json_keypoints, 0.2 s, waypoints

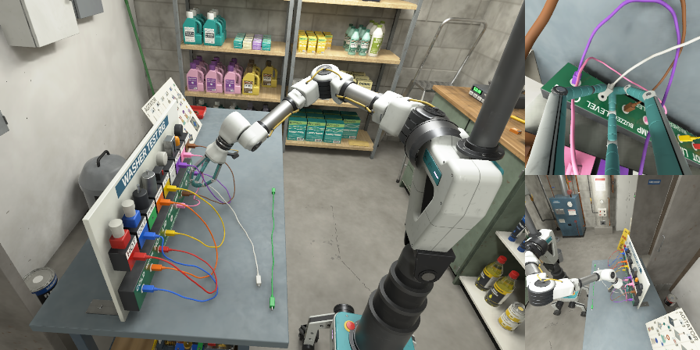R 754 -242 80, 51 9 -86, -17 99 0, 5, tips 0 -19 197, 3 2 199, -4 2 200. Base. Camera 395 642 783, 10 -81 -57, -99 -16 6
{"arm": {"points": [693.2, -252.3, 182.4, 756.5, -254.1, 79.8, 752.3, -229.8, 79.8], "thumb": [0.0, -18.8, 197.3], "index": [2.7, 1.8, 199.3], "middle": [-3.8, 1.7, 199.7]}, "base": [0.0, 0.0, 0.000]}

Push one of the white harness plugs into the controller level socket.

{"arm": {"points": [701.2, -250.8, 182.3, 768.4, -272.5, 79.8, 756.7, -207.5, 79.7], "thumb": [0.0, 8.3, 187.4], "index": [-34.5, -20.1, 176.2], "middle": [34.3, -20.2, 175.6]}, "base": [0.1, 0.0, 0.000]}
